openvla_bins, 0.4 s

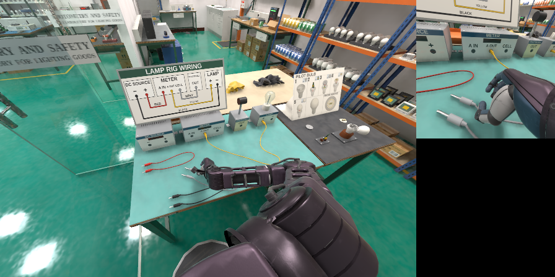R -42 146 680, -52 44 73, 30 -70 65, 12, tips 14 22 90, 14 57 92, 6 36 62, -9 34 55, -18 33 50. Base. Camera 1440, 0 -68 -74

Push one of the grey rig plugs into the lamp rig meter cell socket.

105 138 154 128 130 126 39 128 128 128 128 128 128 128 128 128 128 128 128 128 128 128 128 128 128
